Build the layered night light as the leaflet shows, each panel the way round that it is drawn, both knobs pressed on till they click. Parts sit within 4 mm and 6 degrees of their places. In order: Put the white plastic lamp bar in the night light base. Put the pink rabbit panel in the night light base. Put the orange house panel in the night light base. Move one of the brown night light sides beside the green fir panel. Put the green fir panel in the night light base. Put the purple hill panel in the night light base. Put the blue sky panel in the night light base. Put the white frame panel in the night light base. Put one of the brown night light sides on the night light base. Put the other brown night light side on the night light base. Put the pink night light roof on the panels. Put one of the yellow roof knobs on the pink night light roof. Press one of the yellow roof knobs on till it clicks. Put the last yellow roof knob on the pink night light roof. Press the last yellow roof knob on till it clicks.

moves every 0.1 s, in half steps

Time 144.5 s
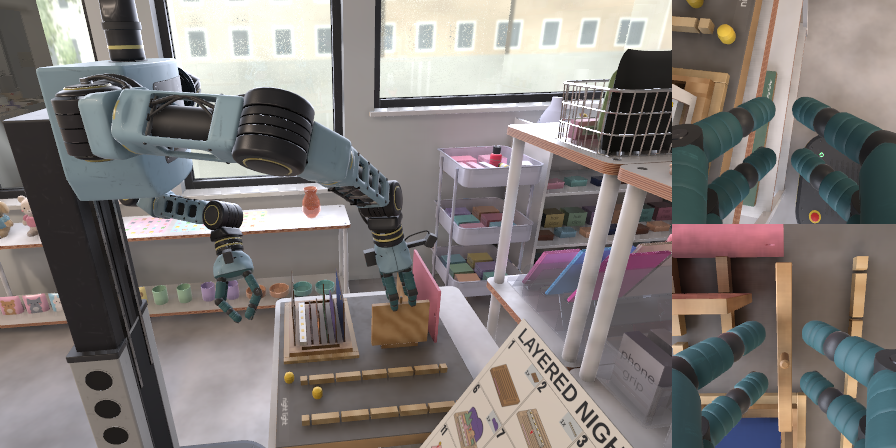C524 R529628434521598502509500400021t519481631i519519631m481519631r481481631e478532383 L447638437523578442403511476009t519513631i519487631m481487631r481513631e371592512

R496528502500500498500
R496526502
R498516502
hold
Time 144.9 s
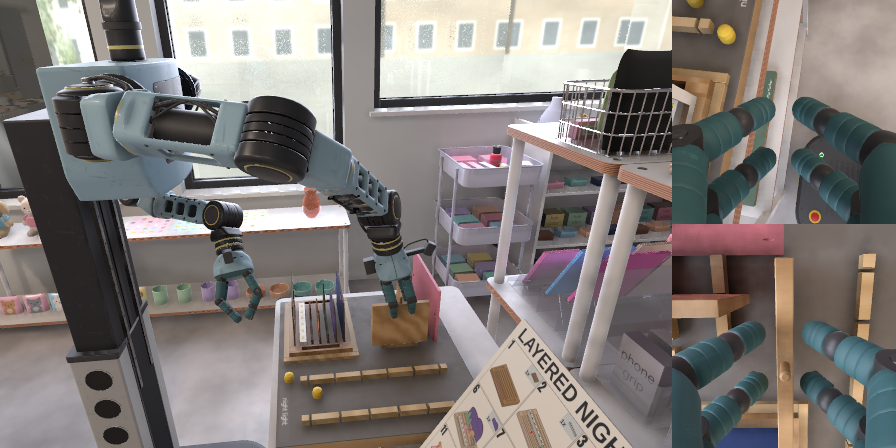C524 R529632434521598502509500400021t519481631i519519631m481519631r481481631e478535384 L447638437523578442403511476009t519513631i519487631m481487631r481513631e371592512

hold
Rt500505500i500495500m500494500r500505500
hold
Rt500505500i500495500m500494500r500505500
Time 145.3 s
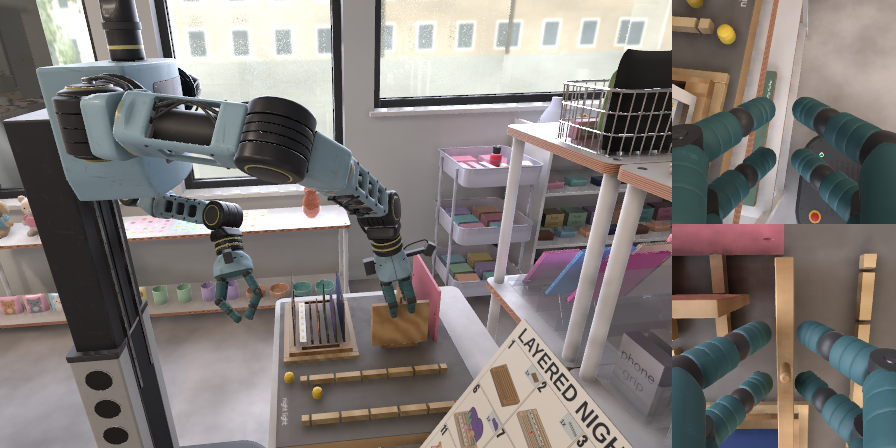C524 R529632434521598502509500400015t519485631i519516631m481515631r481485631e478535384 L447638437523578442403511476009t519513631i519487631m481487631r481513631e371592512

Rt500505500i500495500m500494500r500505500
Rt500505500i500495500m500494500r500505500
Rt500503500i500495500m500499500r500505500
Rt500505498i500493497m500491496r500508497
R498500500t500515492i500477488m500476487r500523488
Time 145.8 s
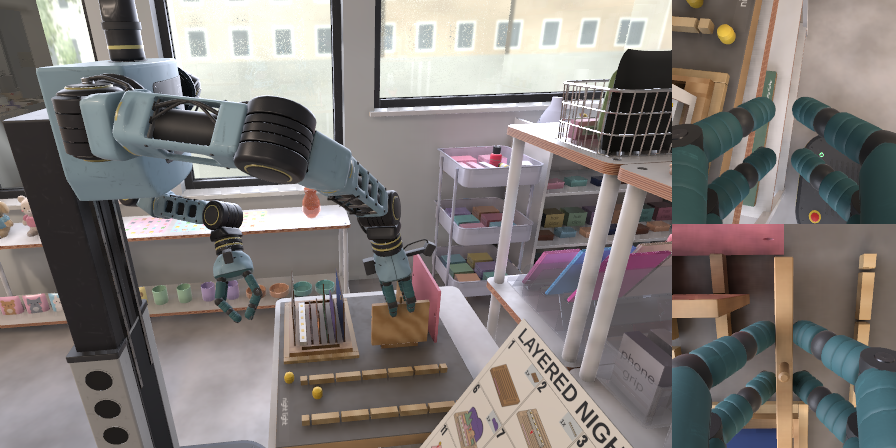C524 R529632434522598502509500400006t519489631i519511631m481511632r481489631e478535384 L447638437523578442403511476009t519513631i519487631m481487631r481513631e371592512

Rt500524485i500465476m500464475r500534476
Rt500526484i500462472m500461471r500537472
R498496502i500463472
R498490502t500524485
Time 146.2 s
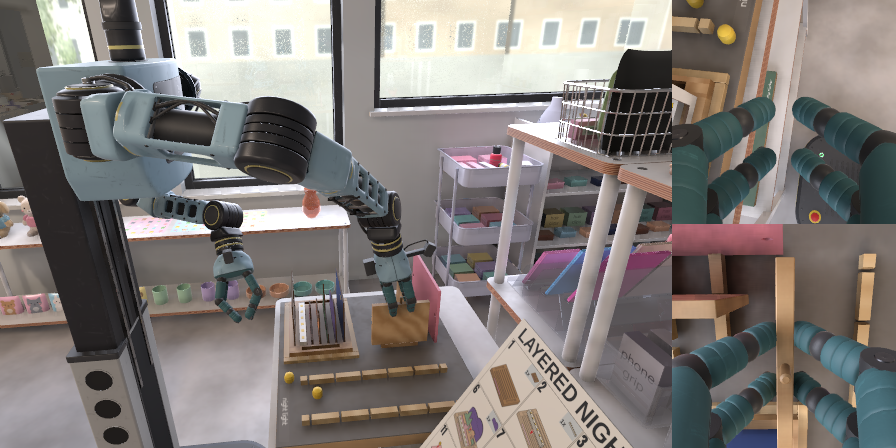C524 R529632434521598502509500400003t519491630i519510631m481510631r481491631e478535384 L447638437523578442403511476009t519513631i519487631m481487631r481513631e371592512

R498480502
R498470502
R498460502
R498448502
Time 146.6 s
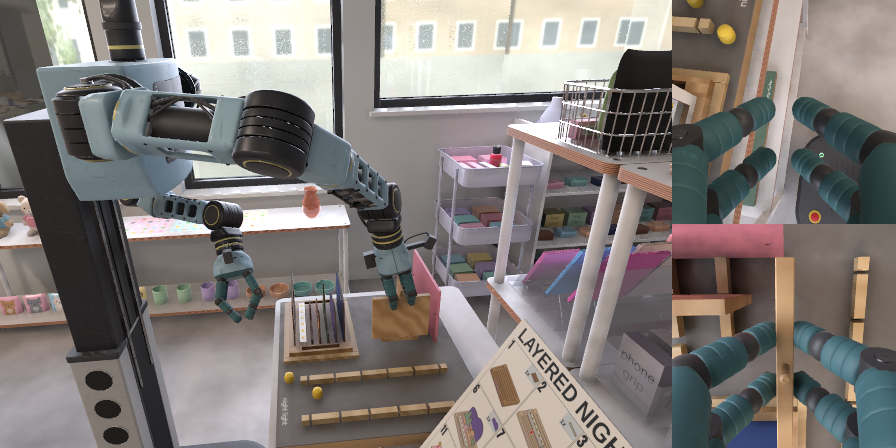C524 R529627434522598502509500400003t519491630i519510631m481510631r481491631e478533382 L447638437523578442403511476009t519513631i519487631m481487631r481513631e371592512

R496438502e497462490
R496440502498500500500
R498450502
R498468502
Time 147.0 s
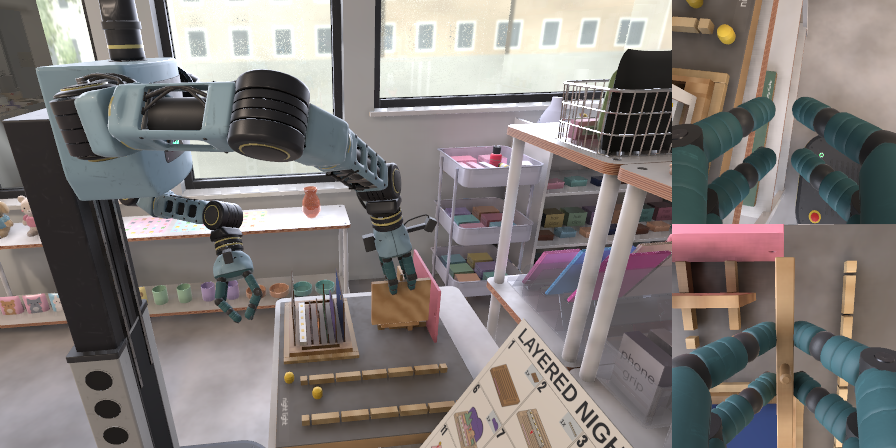C524 R529618434522598502509499400003t519491630i519510631m481510631r481491631e477527381 L447638437523578442403511476009t519513631i519487631m481487631r481513631e371592512

hold
hold
hold
hold
R494484501
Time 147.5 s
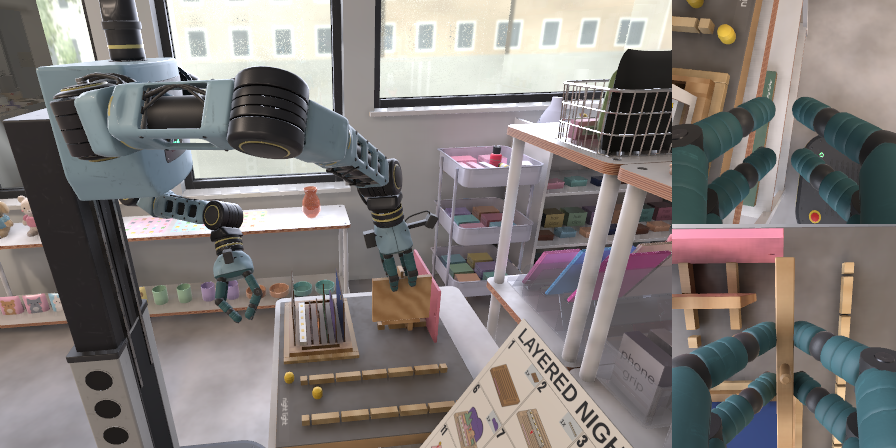C524 R529617434522598501510499400003t519491630i519510631m481510631r481491631e477526380 L447638437523578442403511476009t519513631i519487631m481487631r481513631e371592512

R490470501
R482454500
R470442497
R446428495
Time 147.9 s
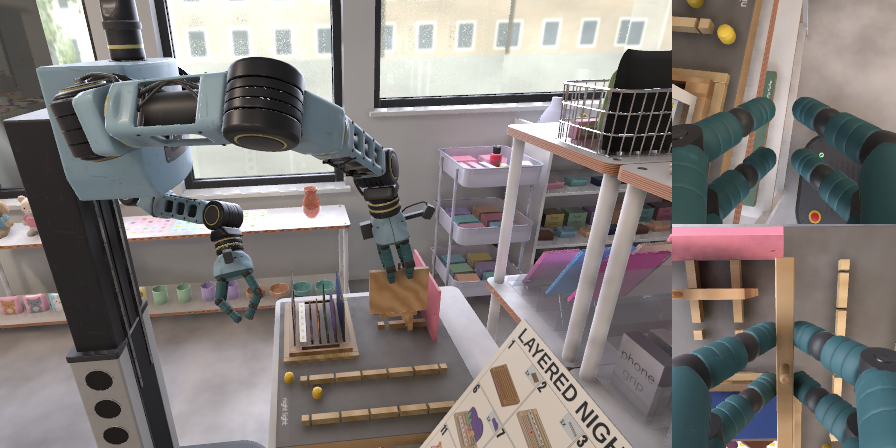C524 R527611434522598502510499400003t519491630i519510631m481510631r481491631e476523378 L447638437523578442403511476009t519513631i519487631m481487631r481513631e371592512

R420418492
R396418490
R379428488498498502500e457452444
R369450485e459466450
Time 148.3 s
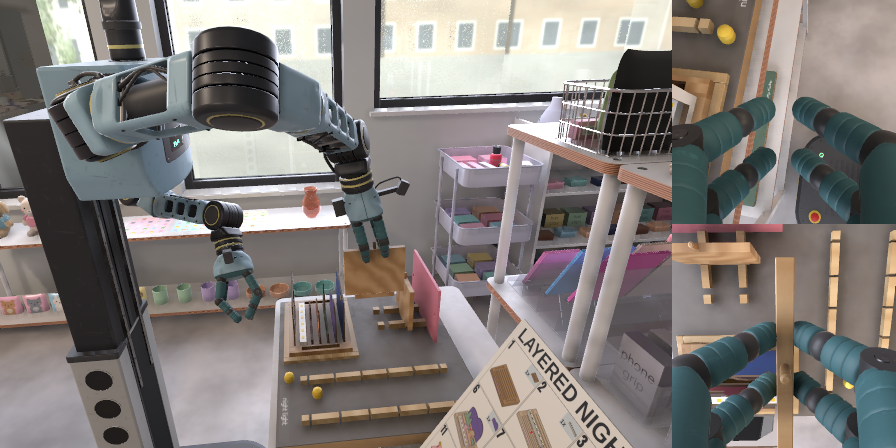C524 R513598432523597502510499400003t519491630i519510631m481510631r481491630e470515368 L447638437523578442403511476009t519513631i519487631m481487631r481513631e371592512

R369476485e464478456
R383510487498500504500
R402540491e490524475
R428576493e507550491
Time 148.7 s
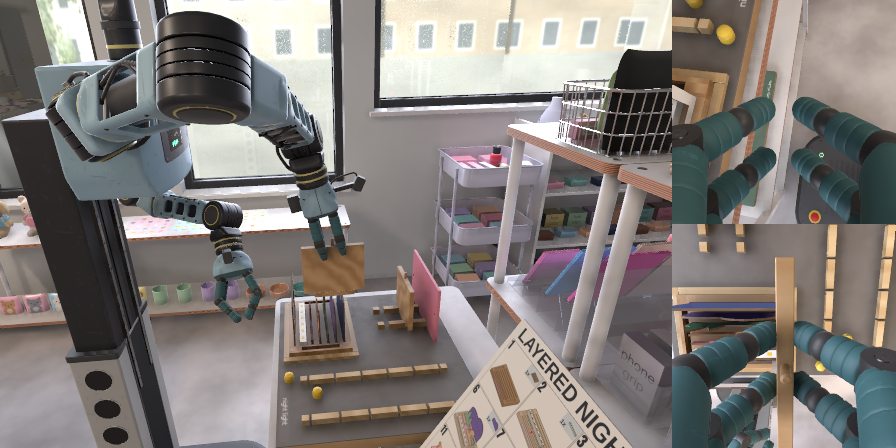C524 R493598430522598501510499401003t519491630i519510631m481510631r481491630e465513362 L447638437523578442403511476009t519513631i519487631m481487631r481513631e371592512

R452602495e516574500
R472616497e520584506
R484616500e519584512
R492598501t500523486i500463471m500462471e513572511 Le502500500
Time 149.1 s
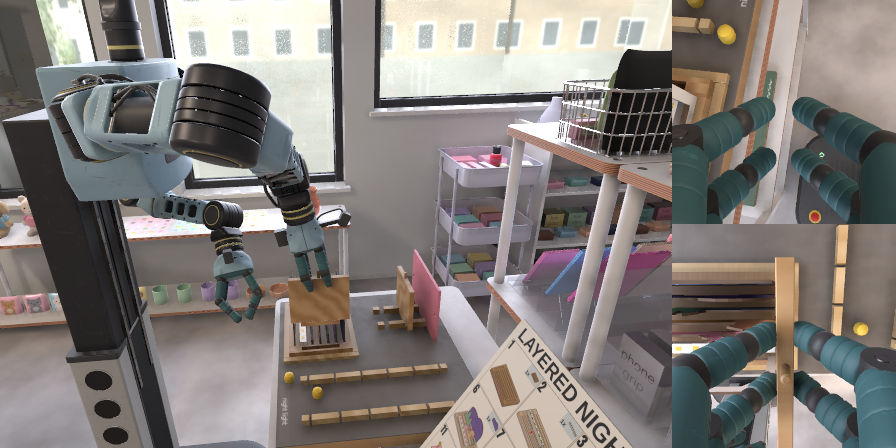C524 R488616429521598500510498401003t519491630i519510631m481510631r481491630e468526363 L447638437523578442403511476009t519513631i519487631m481487631r481513631e371592512

R494574501e505560507
R496544502e500540500
R496522502
hold
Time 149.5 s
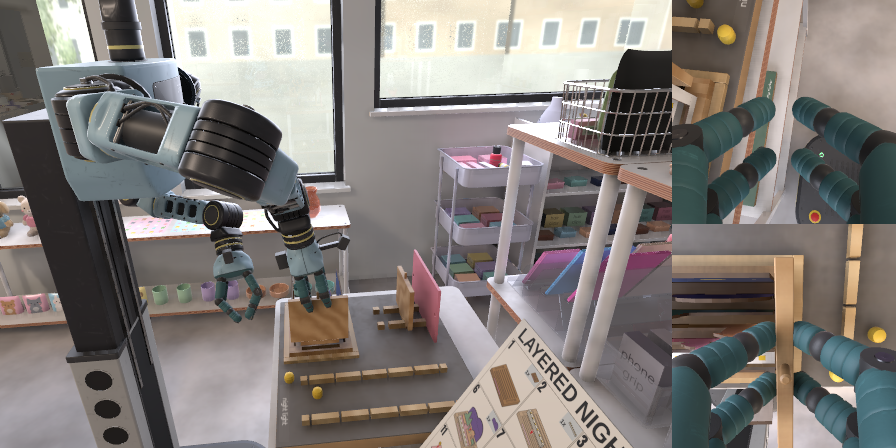C524 R487626429521598500510498401003t519491630i519510631m481510631r481491630e469534364 L447638436523578442403511476009t519513631i519487631m481487631r481513631e371592512

hold
R498498502
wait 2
R502498502500500504500
R506500503499500510500
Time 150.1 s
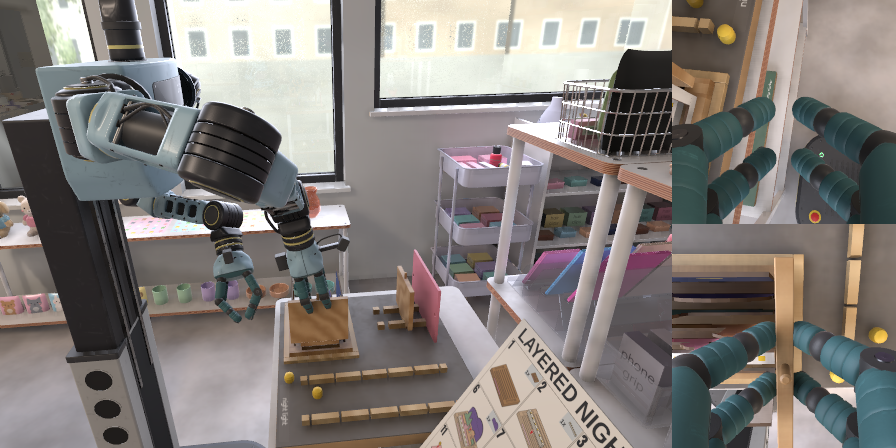C524 R487626429520598501510498401003t519491630i519510631m481510631r481491630e469534363 L447638437523578442403511476009t519513631i519487631m481487631r481513631e371592512

R508500503497500512500
R508500503497500512500
R504504502
R502508502
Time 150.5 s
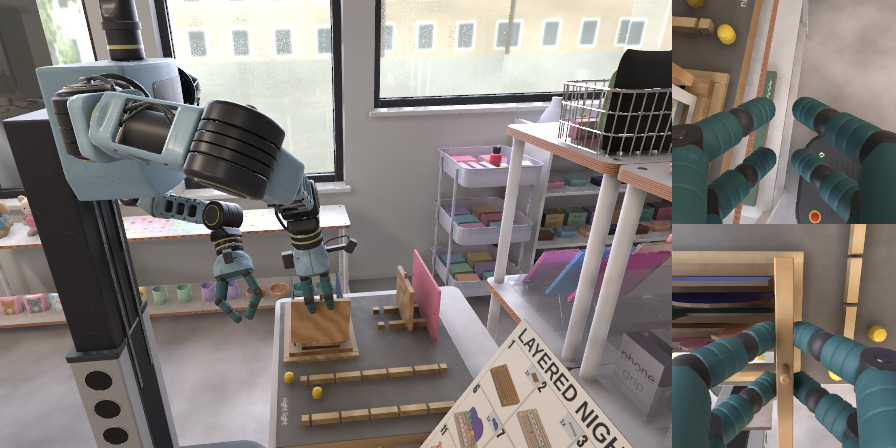C524 R489626429514599499510498401003t519491630i519510630m481510631r481491630e470534365 L447638437523578442403511476009t519513631i519487631m481487631r481513631e371592512

R500508502
R502506502
R498506502501500494500
R490506501501500490500
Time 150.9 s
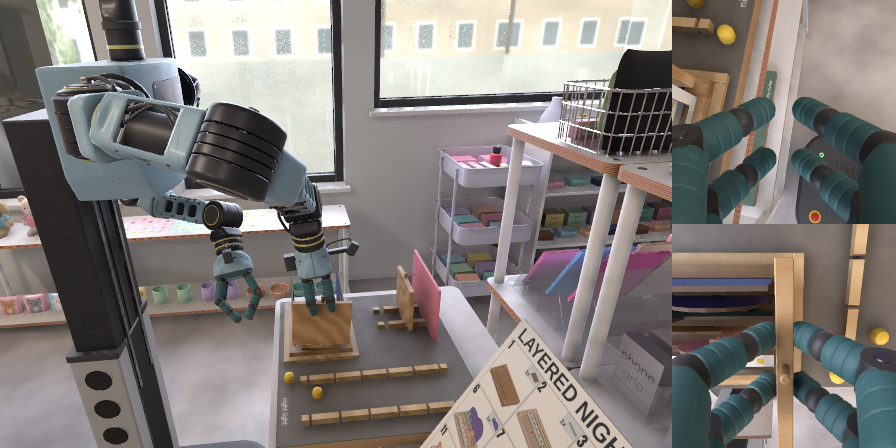C524 R489628429514599499510498401003t519491630i519510630m481510631r481491630e470534365 L447638437523578442403511476009t519513631i519487631m481487631r481513631e371592512

R486510501501500488500
R486512501501500490500
hold
R494504501
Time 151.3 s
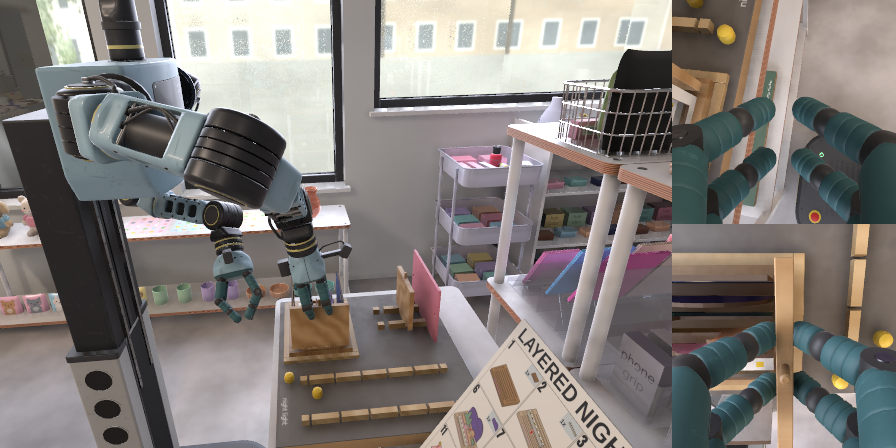C524 R488630429520598500510498401003t519491630i519510630m481510631r481491630e470536365 L447638437523578442403511476009t519513631i519487631m481487631r481513631e371592512

hold
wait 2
Rt500512494i500479488m500478488r500521489
Rt500500501i500501500m500500499r500501500
Rt500498500i500502500m500502500r500498500
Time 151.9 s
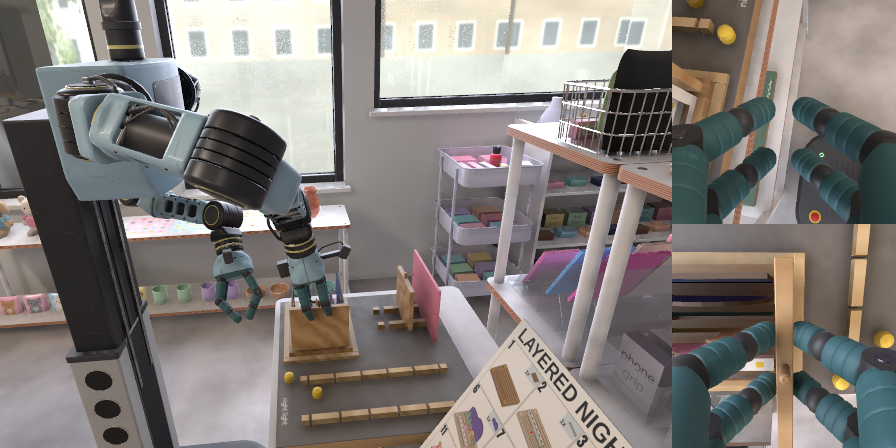C524 R487630429520598500510498401005t519490630i519511631m481511631r481490631e469536365 L447638437523578442403511476009t519513631i519487631m481487631r481513631e371592512

Rt500496500i500504500m500504500r500496500
hold
hold
Rt500499500m500502500r500498500
Rt500498500i500501500r500498500
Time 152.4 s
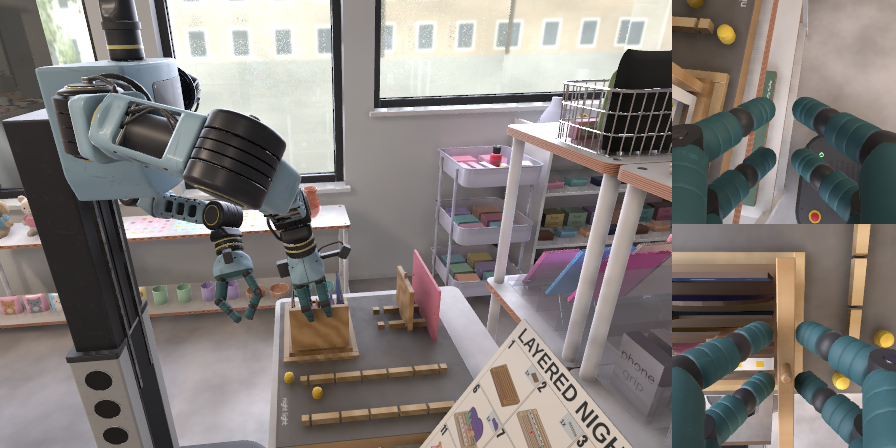C524 R487630429520598500510498401012t519486630i519515631m481514631r481486631e469536365 L447638437523578442403511476009t519513631i519487631m481487631r481513631e371592512

Ri500501500
Rt500498501m500501500
Rr500499500
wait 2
R498486502500502500500 L497496512502498498500
R500472502 L494492524502498496500
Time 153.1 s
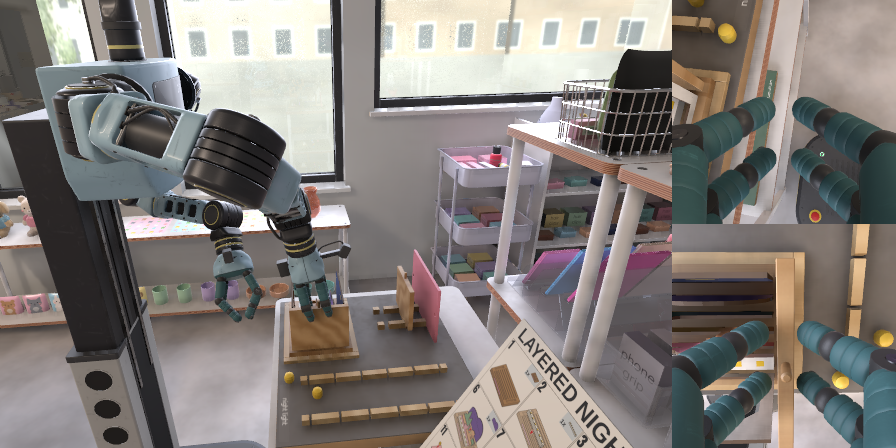C524 R487629429520598500510498401016t519484631i519516631m481516631r481484631e469536365 L447638437524578442404511476009t519513631i519487631m481487631r481513631e371592512

R504454504502506500500 L492492537505496494500
R509442509502510498500t500498500i500503500m500502500r500498500 L489494551507494491500
R524430518506526499500 L487500571513492487500
R541422528508540499500m500502500r500498500 L483504589516490483500
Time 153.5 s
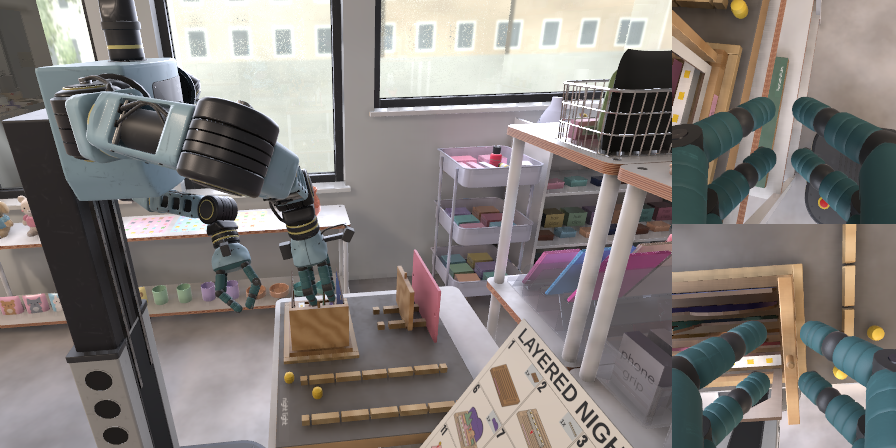C524 R490620431521598500501500400020t519482631i519518631m481518631r481482631e468532363 L446637446530579447405518474009t519513631i519487631m481487631r481513631e366590517

R558428540512556499500e516474526 L481510609520488482500
R572442547514568499500e523478534 L481516619520488480500
R577460552516574498500 L481522617520488480500
R581476552518576498500 L484528605520490482500
